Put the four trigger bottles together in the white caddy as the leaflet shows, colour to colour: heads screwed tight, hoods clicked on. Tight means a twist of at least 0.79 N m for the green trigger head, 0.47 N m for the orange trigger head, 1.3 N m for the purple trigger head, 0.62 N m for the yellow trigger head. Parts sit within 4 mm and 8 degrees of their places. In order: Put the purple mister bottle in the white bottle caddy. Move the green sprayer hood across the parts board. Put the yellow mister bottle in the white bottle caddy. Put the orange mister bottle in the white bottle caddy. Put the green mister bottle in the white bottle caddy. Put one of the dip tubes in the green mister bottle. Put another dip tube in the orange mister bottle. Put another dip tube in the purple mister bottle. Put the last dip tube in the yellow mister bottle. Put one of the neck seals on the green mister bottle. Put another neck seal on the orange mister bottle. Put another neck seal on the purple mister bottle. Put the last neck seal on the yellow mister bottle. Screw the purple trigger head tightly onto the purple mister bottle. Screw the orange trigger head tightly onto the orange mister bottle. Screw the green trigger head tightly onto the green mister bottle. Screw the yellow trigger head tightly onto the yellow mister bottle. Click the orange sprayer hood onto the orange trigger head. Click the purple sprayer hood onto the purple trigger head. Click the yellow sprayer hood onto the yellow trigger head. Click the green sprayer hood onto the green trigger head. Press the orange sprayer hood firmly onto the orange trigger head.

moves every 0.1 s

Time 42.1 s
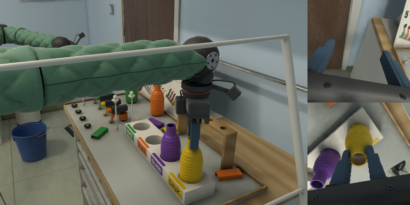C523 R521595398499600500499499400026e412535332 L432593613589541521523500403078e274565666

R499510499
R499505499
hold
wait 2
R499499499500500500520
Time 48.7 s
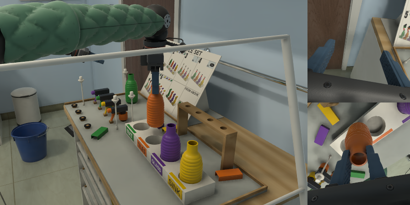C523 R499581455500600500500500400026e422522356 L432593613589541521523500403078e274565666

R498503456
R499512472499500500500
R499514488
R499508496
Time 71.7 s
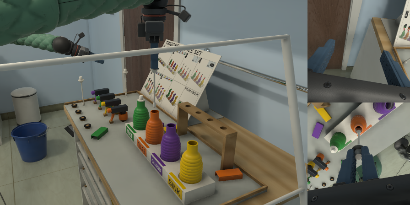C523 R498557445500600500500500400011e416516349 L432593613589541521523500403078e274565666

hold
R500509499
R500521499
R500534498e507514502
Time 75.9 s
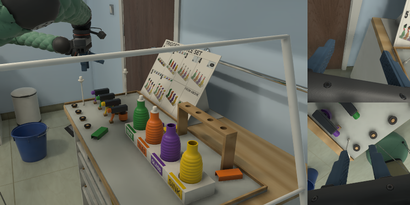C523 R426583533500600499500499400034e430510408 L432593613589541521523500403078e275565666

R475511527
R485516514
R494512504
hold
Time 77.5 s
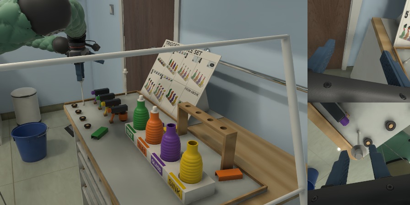C523 R419596541500600500500500400034e432515418 L432593613589541521523500403078e275565666

hold
R499499499501500500466
hold
R499499499500500500500
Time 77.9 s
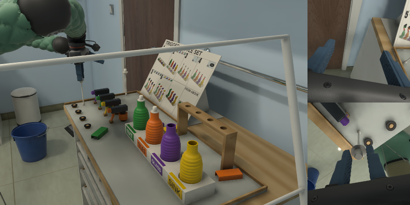C523 R419596541500600500500500400015e432515418 L432593613589541521523500403078e275565666

hold
hold
hold
R499496498
R500486497
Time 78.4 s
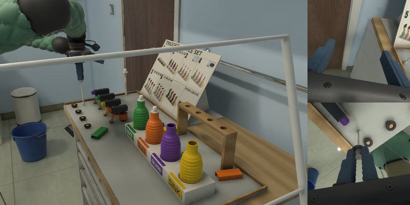C523 R419596541500600500500500400011e432515418 L432593613589541521523500403078e275565666

R503474494e496490497
R512468483
R521468470
R529473460
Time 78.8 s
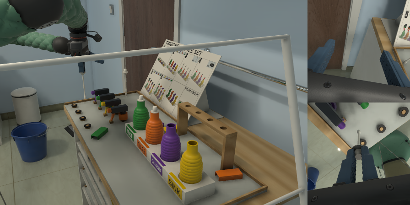C523 R424585535500600500500500400011e430510409 L432593614589541521523500403078e275565666

R531479457
R533483456
R533485457
R533485456
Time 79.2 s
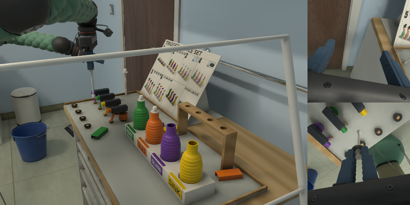C523 R438577517500600500500500400011e428510390 L432593613589541521523500403078e275565666

R531485457
R532485456e494502468
R533485456
R533485455
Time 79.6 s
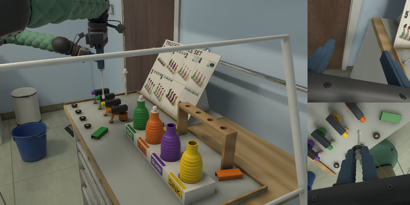C523 R451571498500600500500500400011e425511374 L432593613589541521523500403078e275565666

R532486456
R534485455
R533485456
R532485456e493504479
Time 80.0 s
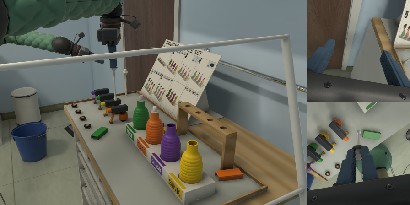C523 R465566480500600500500500400011e421514360 L432593613589541521523500403078e275565666

R532485456e493503481
R533484455e494504483
R532485456e495505485
R533485455e495505487
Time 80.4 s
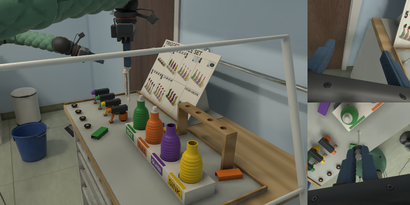C523 R479560461500600500500500400011e417515351 L432593613589541521523500403078e274565666

R533485456e496504490
R533485455
R532485456
R533486455
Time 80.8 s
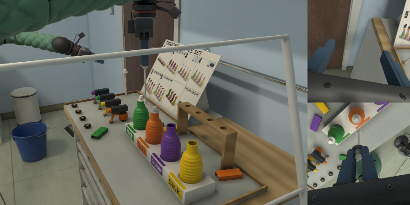C523 R493554442499600500500500400011e414516345 L432593613589541521523500403078e274565666

R533488456
R533494455
R529502459e503506500
R519513472
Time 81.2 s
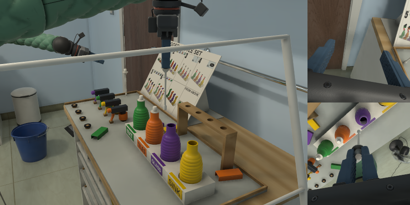C523 R507552424499600500500500400011e413518341 L432593613589541521523500403078e274565666

R508519487
R502515496
hold
hold
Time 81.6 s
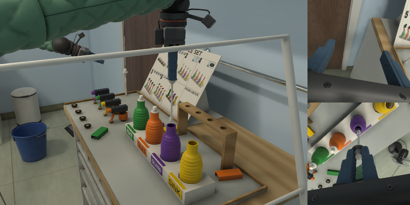C523 R509558421500600500500500400011e413521340 L432593613589541521523500403078e274565666

hold
hold
hold
R499510499499500500500
R499522499
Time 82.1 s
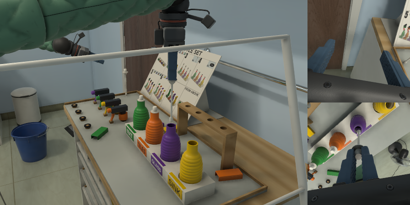C523 R509560421500600499500499400011e413521340 L432593613589541521523500403078e274565666

R500534499
R500541499
R499546498
R498543498e506518500
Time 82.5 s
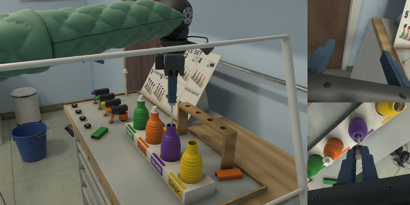C523 R509576421500600499500499400011e414529338 L432593613589541521523500403078e274565666

R498538498e506515502
R499527499
R499520500
R499511499
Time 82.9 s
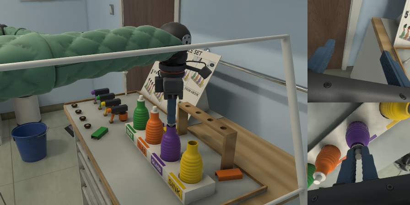C523 R509590421500600499500499400011e415533337 L432593613589541521523500403078e274565666

R499504499
hold
hold
R499499499
R499499499500500500523
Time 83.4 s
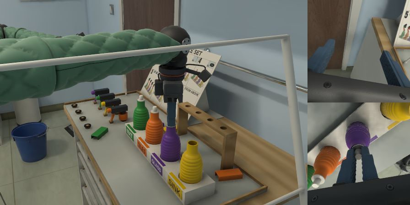C523 R509591421500600499500499400011e415534337 L432593613589541521523500403078e274565666

hold
hold
hold
R499497499
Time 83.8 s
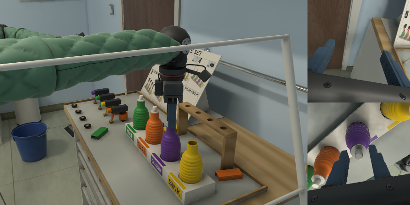C523 R509591421500600499500499400034e415534337 L432593613589541521523500403078e274565666

R498488502
R496479508
R491479525
R485486541
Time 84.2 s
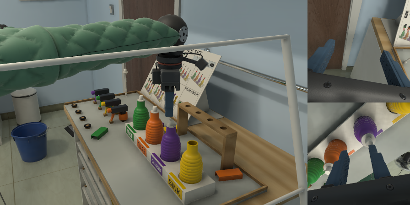C523 R507585429500600499500499400034e416531339 L432593613589541521523500403078e274565666

R483493550e516491531
R482496553
R482498553
R482499552
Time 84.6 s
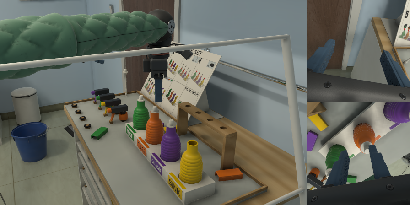C523 R500584451500600499500499400034e421528350 L432593614589541521523500403078e274565666

R482498552
R481497553501500500500e515495539
R482498551
R482497552
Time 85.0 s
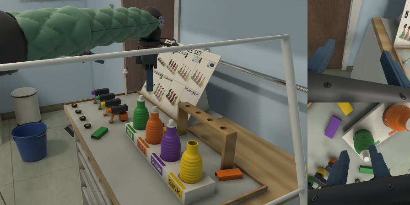C523 R494583474500600499500499400034e427525364 L432593613589541521523500403078e274565666

R482498552
R482498552
R482498553
R483498551e509498546
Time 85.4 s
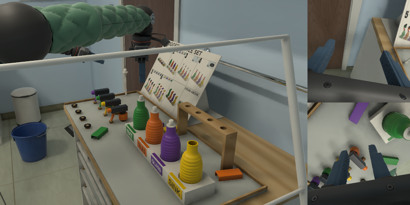C523 R487583497500600499500499400034e432524380 L432593614589541521523500403078e274565666

R482497551
R481497552
R482498553
R483498552
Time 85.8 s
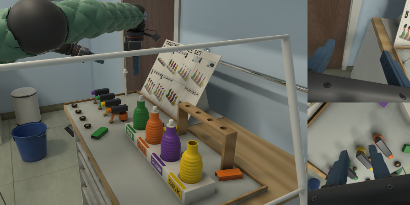C523 R480583519500600499500499400034e434522399 L432593614589541521523500403078e275565666

R482498551
R481497553
R482497552
R482497552
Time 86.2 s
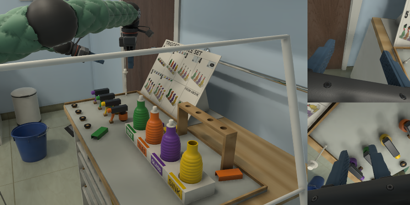C523 R473582542500600499500499400034e435522419 L432593613589541521523500403078e275565666

R482498551e494504556
R482499553e491505558
R483501551
R483505548
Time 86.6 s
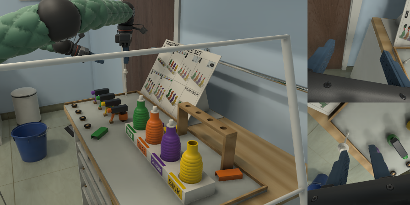C523 R467583565499600499500499400034e432523440 L432593614589541521523500403078e275565666

R488511532
R493516517
R498512504
hold
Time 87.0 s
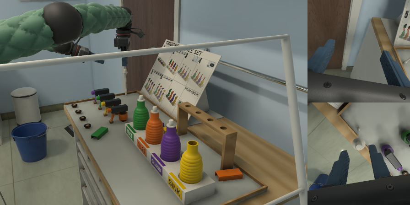C523 R465589572500600499500499400034e430526450 L432593613589541521523500403078e275565666

R499498498
hold
hold
hold
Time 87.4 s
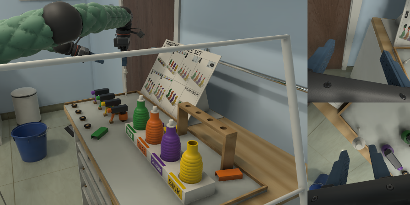C523 R464588572500600499500499400034e430526450 L432593614589541521523500403078e275565666

R499507498501500500500
R499515498
R499518498
R499515499
